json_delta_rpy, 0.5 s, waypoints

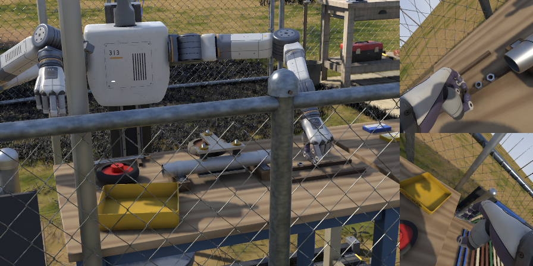R 604 -208 222, 0 0 -100, 100 -1 0, 48, tips 15 15 124, 24 78 125, 6 79 125, -10 40 66, -21 39 60. L 561 513 14, 0 0 -100, -99 -13 0, 4, tips 18 -33 106, 18 -60 108, 6 -45 62, -10 -42 56, -22 -42 51. Base. Camera 2090 -86 651, -94 16 -31, 17 98 -2

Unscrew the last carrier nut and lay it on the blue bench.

{"right": {"position": {"x": -0.1, "y": -0.1, "z": -0.2}, "grip": 0.51, "thumb": {"thumb_x": 0.1, "thumb_y": -0.3, "thumb_z": 0.0}, "index": {"index_x": 0.0, "index_y": 0.2, "index_z": 0.0}, "middle": {"middle_x": 0.0, "middle_y": 0.1, "middle_z": 0.0}, "ring": {"ring_x": -0.1, "ring_y": 0.1, "ring_z": 0.1}, "little": {"little_x": 0.8, "little_y": 0.0, "little_z": 0.1}}, "left": {"position": {"x": -0.2, "y": -0.1, "z": -9.8}, "rotation": {"roll": 0.2, "pitch": 0.0, "yaw": 0.2}, "grip": 0.00, "thumb": {"thumb_x": 0.9, "thumb_y": -8.9, "thumb_z": -4.1}, "index": {"index_x": 2.0, "index_y": 9.0, "index_z": -5.0}, "middle": {"middle_x": 0.0, "middle_y": 0.0, "middle_z": -0.1}, "ring": {"ring_x": -0.1, "ring_y": -0.2, "ring_z": -0.3}, "little": {"little_x": 0.5, "little_y": 0.4, "little_z": 0.3}}, "base": {"forward": 0.0, "left": 0.1, "turn_left": 0.0}}
